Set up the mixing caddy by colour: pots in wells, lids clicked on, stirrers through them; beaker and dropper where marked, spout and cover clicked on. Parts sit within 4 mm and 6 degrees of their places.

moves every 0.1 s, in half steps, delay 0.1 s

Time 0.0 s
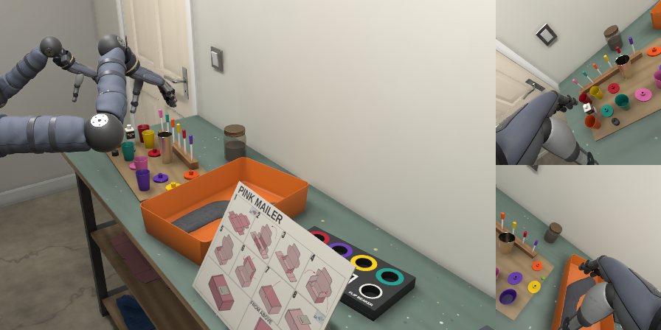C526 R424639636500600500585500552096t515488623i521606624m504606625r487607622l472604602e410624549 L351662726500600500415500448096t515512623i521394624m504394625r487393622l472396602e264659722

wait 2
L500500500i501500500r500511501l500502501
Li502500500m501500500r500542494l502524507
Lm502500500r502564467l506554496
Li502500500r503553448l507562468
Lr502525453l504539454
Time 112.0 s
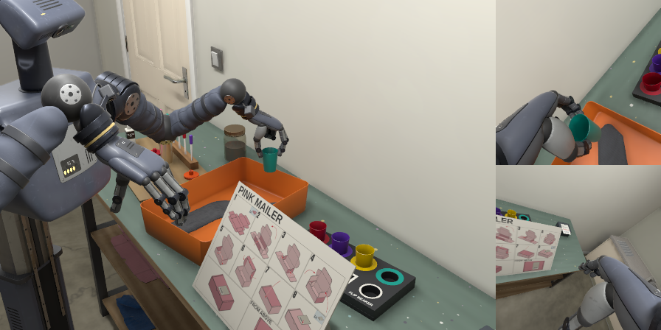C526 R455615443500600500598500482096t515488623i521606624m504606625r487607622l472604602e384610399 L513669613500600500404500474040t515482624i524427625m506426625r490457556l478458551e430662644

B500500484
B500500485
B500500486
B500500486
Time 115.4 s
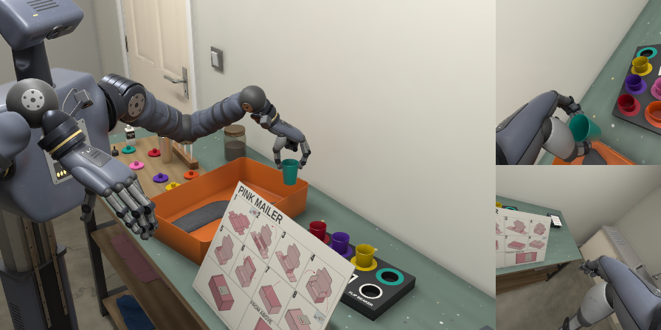C526 R444615435500600500596500472096t515488623i521606624m504606625r487607622l472604602e368610398 L528669592499600500401499488040t515482624i524427625m506426625r490457556l478458551e450658636

L579500427498518499500
L578500425499518497500
L577500422499518497500
L574504419498520499500
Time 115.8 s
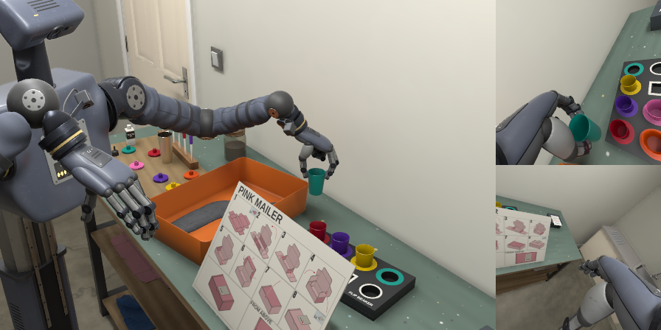C526 R444615435500600500596500472096t515488623i521606624m504606625r487607622l472604602e368610398 L545670577499600501400499501040t515482624i524427625m506426625r490457556l478458551e466652628

L571508415498520499500
L569512414499520497500
L567514414499520497500
L564518412499520497500
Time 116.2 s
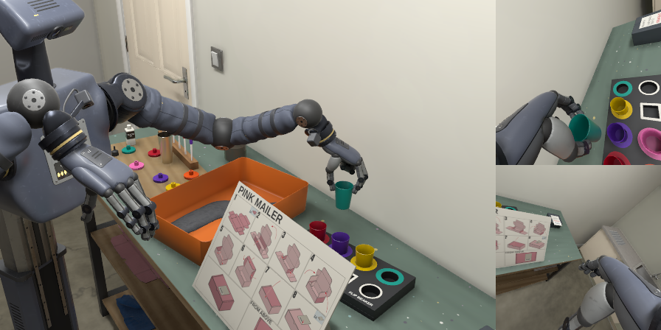C526 R444615435500600500596500472096t515488623i521606624m504606625r487607622l472604602e368610398 L561671560499600500401499515040t515482624i524427625m506426625r490457556l478458551e479653610

L561524413499520497500
L557534413498520499500
L554542414498520499500
L547554420499518497500
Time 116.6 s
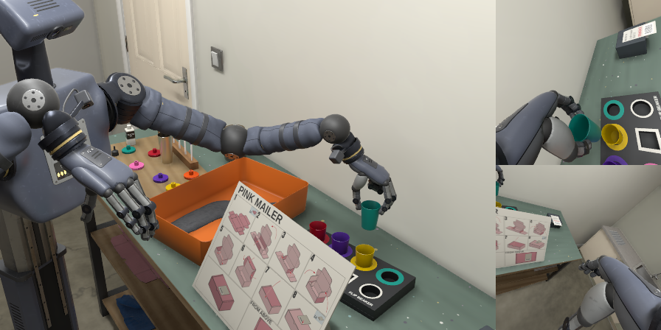C526 R444615435500600500596500472096t515488623i521606624m504606625r487607622l472604602e368610398 L574677541499600500404499530040t515482624i524427625m506426625r490457556l478458551e488651591

L539564430501516498500
L527568448501514498500
L517564466499510497500
L508554482498508499500
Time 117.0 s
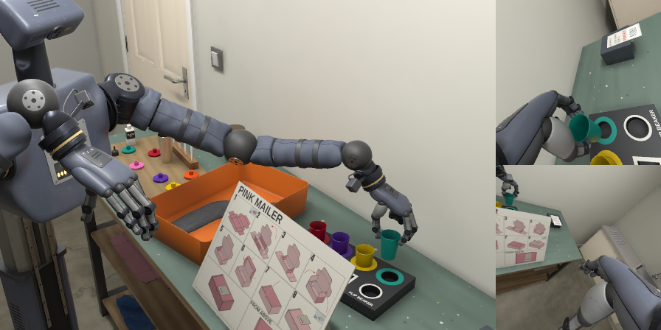C526 R444615435500600500596500472096t515488623i521606624m504606625r487607622l472604602e368610398 L583689527499600501409499541040t515482624i524427625m506426625r490457556l478458551e491647574

L501538492498506499500
L499520497
hold
hold
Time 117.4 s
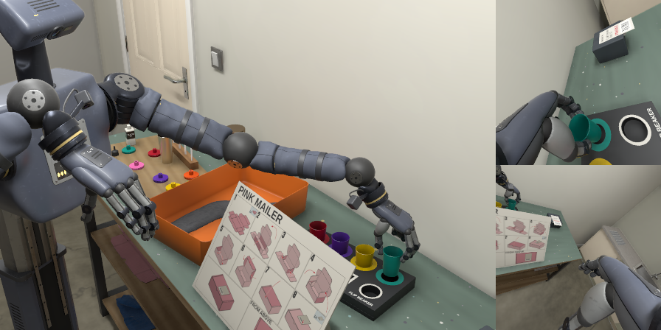C526 R444615435500600500596500472096t515488623i521606624m504606625r487607622l472604602e368610398 L584698525500600500411500545040t515482624i524427625m506426625r490457556l478458551e491647569

hold
L498506499501500498500
L498512499
L498516499
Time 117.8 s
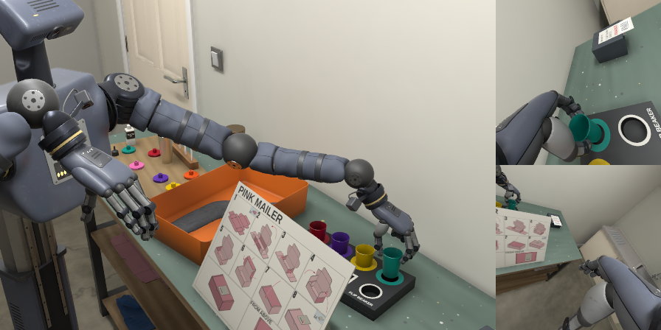C526 R444615435500600500596500472096t515488623i521606624m504606625r487607622l472604602e368610398 L584699525501600500411500545040t515482624i524427625m506426625r490457556l478458551e491647569

L500518500
L500522500
L500522500
L499518497
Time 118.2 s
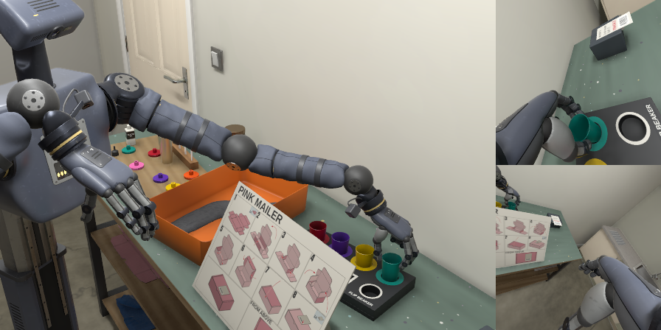C526 R444615435500600500596500472096t515488623i521606624m504606625r487607622l472604602e368610398 L584704525501600500411500545040t515482624i524427625m506426625r490457556l478458551e490648568

L500514500
L500508500
hold
hold
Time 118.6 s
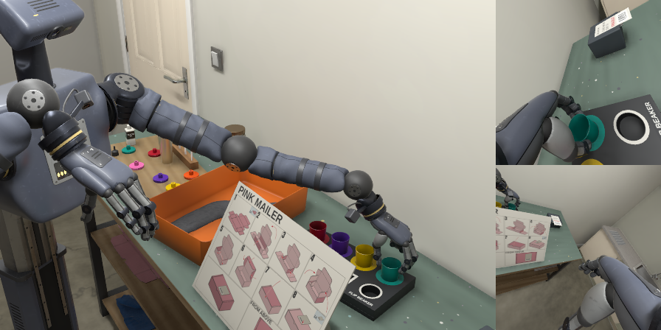C526 R444615435500600500596500472096t515488623i521606624m504606625r487607622l472604602e368610398 L584706525501600500411500545040t515482624i524427625m506426625r490457556l478458551e490648567

hold
L500498500t501494499i500502499m499503499
Lt499500500i500501500m500501500
Lt500502500i500499500m500498500
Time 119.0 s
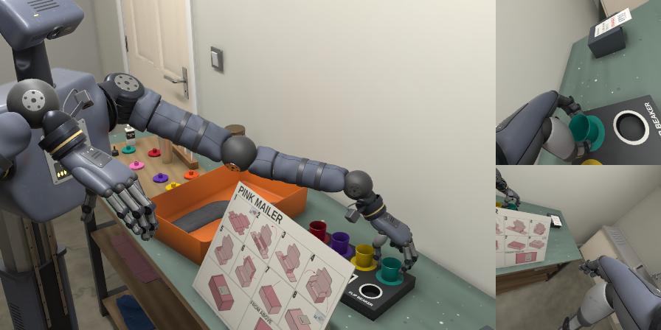C526 R444615435500600500596500472096t515488623i521606624m504606625r487607622l472604602e368610398 L584706524501600500411500545041t515482624i524427625m506426625r490457556l478458551e490648567

Lt500503500i500497500m501497500
Lt500503500i500496500m500496500
Lt500504500i500494500m500495500r500501502l500501501
Lt500502500r500503503l501503503
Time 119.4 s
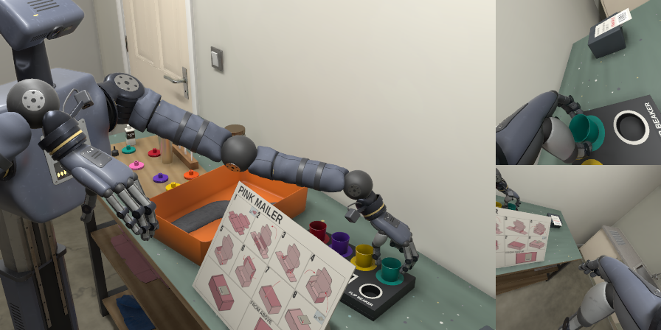C526 R444615435500600500596500472096t515488623i521606624m504606625r487607622l472604602e368610398 L584706524501600500411501545047t514486624i524424625m507423625r490457556l478458551e490648567

L500496500m500497500r500502506l500501504
L498476504500498500500r500501504l500501503
L495452507500494500500t501500500r500500503l500499504
L481438524500486500500r500500502l501501504
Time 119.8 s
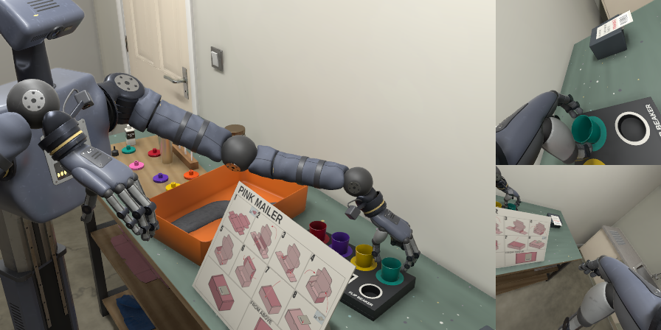C526 R444615435500600500596500472096t515488623i521606624m504606625r487607622l472604602e368610398 L584702525501600500410501544053t514487624i524420625m506419625r490460561l478460555e490648568

L463436545500480500500i500499500r500500502l501501504
L449444563500476500500r500500502
L440454574499476502500t500497500i500502500m500503500r500500503
L435468581501474503500t500489500i500511500m500511500
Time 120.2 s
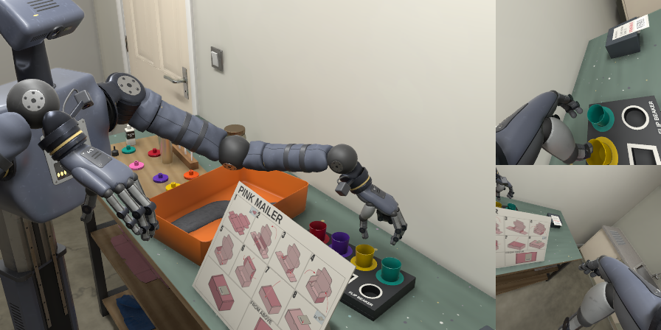C526 R444615435500600500596500472096t515488623i521606624m504606625r487607622l472604602e368610398 L576690535502600500404501529053t515487624i524419625m506419625r490460564l479461559e487655583

L432476582501472503500t500488500i500512500m500512500
L431484584499472502500t500499500i499500500m500501500e461512590
L431488586499472502500t500494499i499502500m500502499r500500499l500500499
L429490585499470502500t500497500i500503500m500503500r500500501l500500501
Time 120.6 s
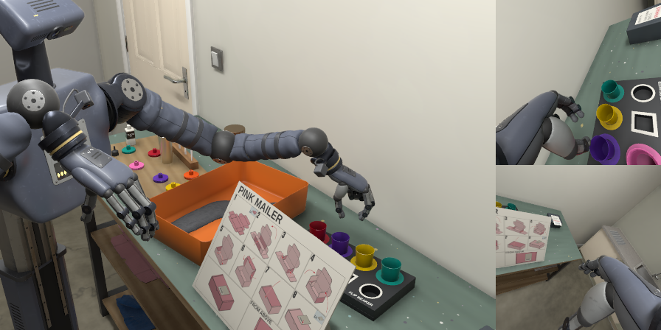C526 R444615435500600500596500472096t515488623i521606624m504606625r487607622l472604602e368610398 L561685553501600500400501509037t515479624i524427625m506427625r490460566l479461559e478660603

L429492585501470503500t500496500i500504500m500505500
L430496583501470503500t500501500i501500500m500499500r500500501l500500501
L430498583499468502500t500495499i500502500m500502499r500500499l500500499
L430500583499468502500t500499500i500501500m500501500r500500499l501500499
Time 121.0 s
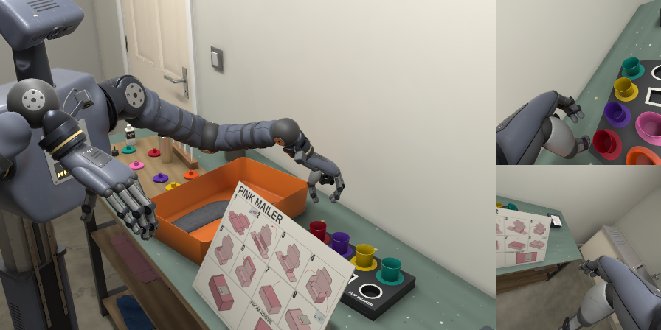C526 R444615435500600500596500472096t515488623i521606624m504606625r487607622l472604602e368610398 L545683571501600500401501487031t515476624i524430625m506430625r490460566l478461560e467660621

L429500585501468503500t500495500i499503500m500504500
L427500584501466503500t500493498i499504499m500505499r500500497l501500498
L427502584501466503500t500501500i500501500m500500501r500500501l500500501
L428502582501466503500m500498500l500500501
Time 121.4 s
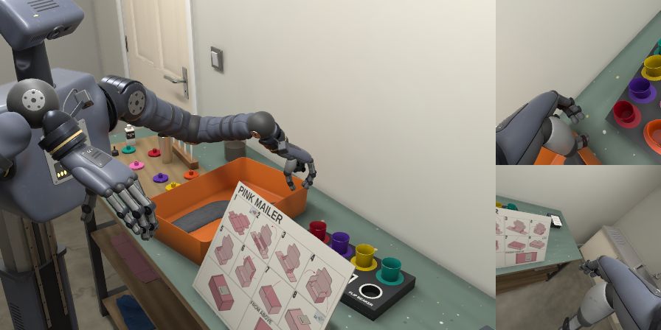C526 R444615435500600500596500472096t515488623i521606624m504606625r487607622l472604602e368610398 L529683589501600500407501463020t515469623i523434625m506435624r490460564l479461558e454658634

L428502582499466502500r500500502
L425502583500464500500m500499500
L425502583502464501500e416516512
L425502583501464503500e418512508
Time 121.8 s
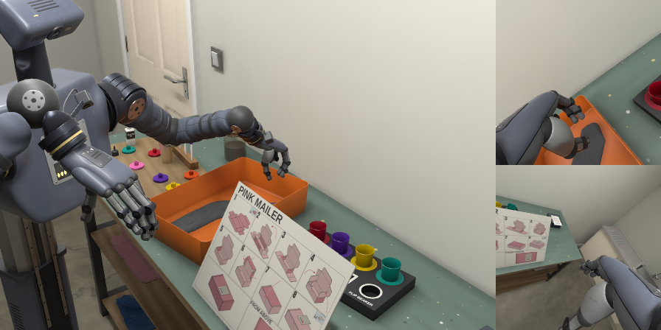C526 R444615435500600500596500472096t515488623i521606624m504606625r487607622l472604602e368610398 L513682606501600500420501440026t515474624i523433625m506432625r490460566l479461560e436662639

L425504583501464503500e416514503
L423504582501464503500e416514497
L423502582501464503500e416512492
L424502581499464502500e418510489
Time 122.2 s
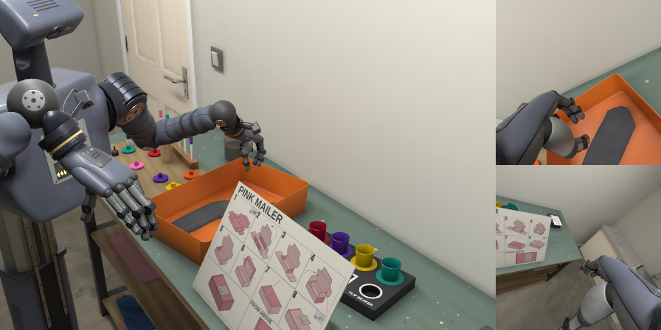C526 R444615435500600500596500472096t515488623i521606624m504606625r487607622l472604602e368610398 L497683623500600500438500422027t515474624i523433625m506432625r490460566l479461560e418665640

L422504580499464502500e421506486
L422502580502464501500e425504483
L423500578502464501500e430500481
L423500578502466501500e435498479
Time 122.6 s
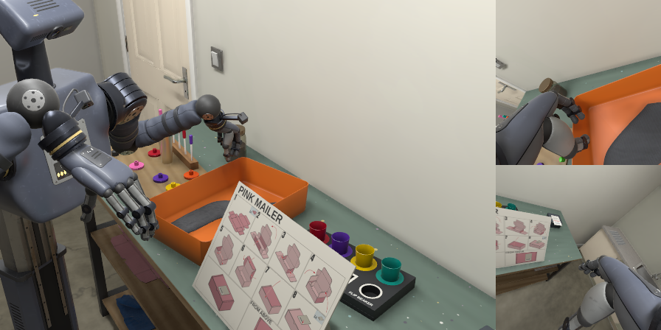C526 R444615435500600500596500472096t515488623i521606624m504606625r487607622l472604602e368610398 L480683641500600500461500408027t515474624i523433625m506432625r490460566l479461560e400667636

L423502578500466500500e439498476
L424502576500466500500e447496477
L422500575501466503500e452494480
L422500575501464503500e458492482
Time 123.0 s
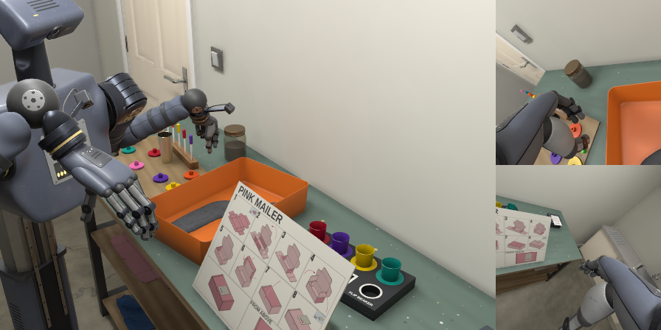C526 R444615435500600500596500472096t515488623i521606624m504606625r487607622l472604602e368610398 L463683658500600500486500401027t515474624i523433625m506432625r490460566l479461560e387667631

L422500575502464501500e461492483
L422500575500466500500e465494485
L422500575500468500500e471492487
L423500574502468501500e475490492
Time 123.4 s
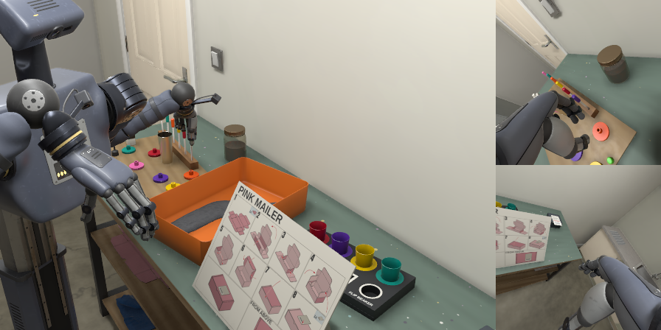C526 R444615435500600500596500472096t515488623i521606624m504606625r487607622l472604602e368610398 L446683674500600499512499401027t515474624i523433625m506432625r490460566l479461560e378665627

L421500573502466501500e481490494
L421500573502466501500e486490498
L421502573500468500500e488488502
L421504573500468500500e489488504
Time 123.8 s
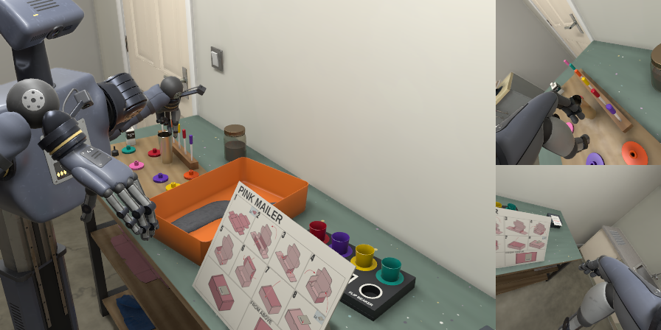C526 R444615435500600500596500472096t515488623i521606624m504606625r487607622l472604602e368610398 L429683690500600500537500407027t515474624i523433625m506432625r490460566l479461560e374663626

L419506572502470501500e494486508
L419508572502470501500e502494510
L421510573502470501500e519506510
L422514571502470501500
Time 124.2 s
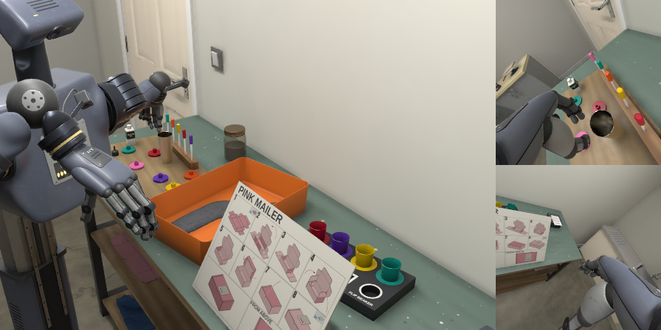C526 R444615435500600500596500472096t515488623i521606624m504606625r487607622l472604602e368610398 L411684706500600500557499418027t515474624i523433625m506432625r490460566l479461560e373660628

L423518569502472501500
L421524568502472501500
L423532569502472501500
L427542564502474501500
